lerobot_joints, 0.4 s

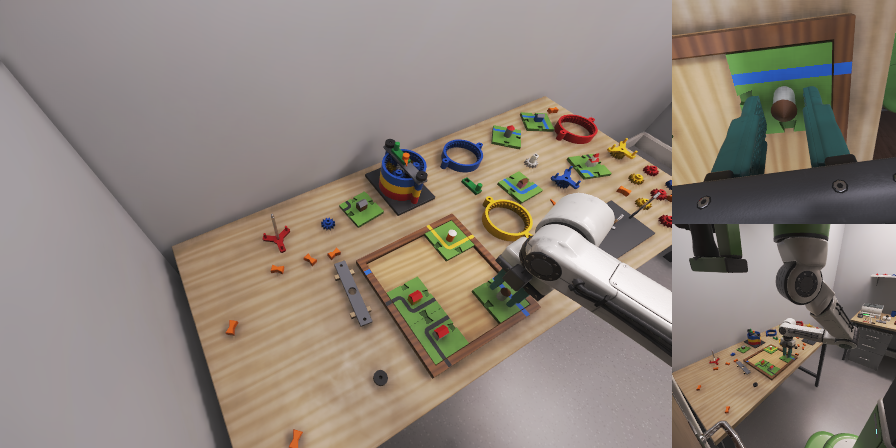R joints -45 -52 55 125 42 -88 -79, 488 -289 46, 2 2 -100, -99 14 -1, 32. Torso joints 547. Base. Head -41 54. Camera 498 147 658, 44 -38 -81, -65 -76 0
{"j1.pos": -44.8, "j2.pos": -52.4, "j3.pos": 55.4, "j4.pos": 125.4, "j5.pos": 41.9, "j6.pos": -88.2, "j7.pos": -79.3, "grip.pos": 34, "t1.pos": 546.8, "forward.pos": 0.0, "left.pos": 0.0, "turn_left.pos": 0.0, "pan.pos": -40.6, "tilt.pos": 54.2}

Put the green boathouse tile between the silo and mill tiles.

{"j1.pos": -45.6, "j2.pos": -55.1, "j3.pos": 60.6, "j4.pos": 132.7, "j5.pos": 46.4, "j6.pos": -94.8, "j7.pos": -76.2, "grip.pos": 34, "t1.pos": 546.7, "forward.pos": 0.0, "left.pos": 0.0, "turn_left.pos": 0.0, "pan.pos": -40.6, "tilt.pos": 54.2}
